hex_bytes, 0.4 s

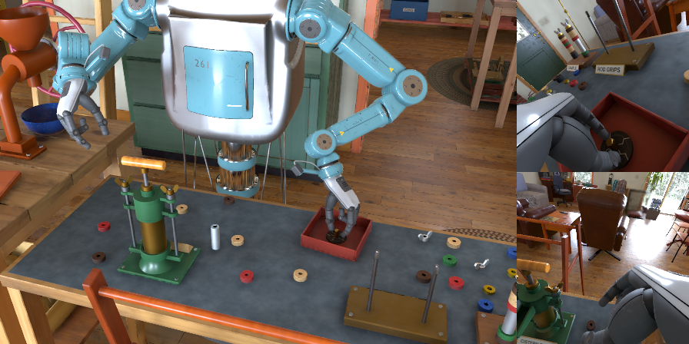R -375 505 1012, 50 85 -15, -49 13 -86, 27, tips 15 18 124, 15 76 126, 7 43 74. L 201 762 999, -11 98 -13, -74 0 67, 10, tips 15 -29 124, 15 -65 125, 7 -43 69. Base. Camera 788, 0 51 86, 100 0 0

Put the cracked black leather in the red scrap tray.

800800800800800800B838008008008008008008008008008068007DB800800800DEF8008008008008008008017F5824800800800
